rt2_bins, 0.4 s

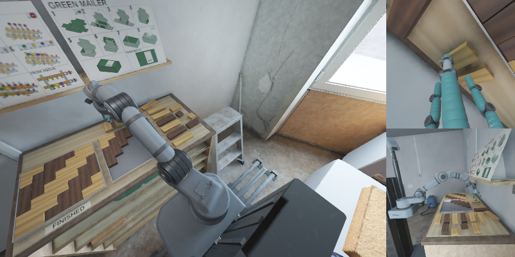R 817 148 70, 46 0 -89, -89 1 -46, 64. Base. Camera 2 120 659, 52 -41 -75, -62 -79 0

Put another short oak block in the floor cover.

0 130 125 124 128 129 128 128 128 128 128
